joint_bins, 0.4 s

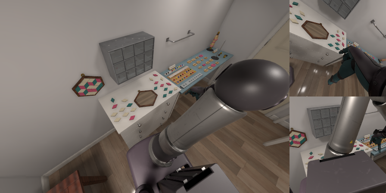R joints 94 20 20 109 40 50 -102, 258 -364 240, 0 0 -100, 100 0 0, 72, tips 15 -12 123, 16 105 124, 6 43 74, -10 40 66, -21 39 60. Torso joints 766. Base. Camera 9 123 796, 57 -26 -78, -41 -91 0

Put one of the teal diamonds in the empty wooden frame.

128 128 128 128 128 128 128 190 128 128 128 128 128 128 128 128 128 128 128 128 128 128 128 128 131 40 145
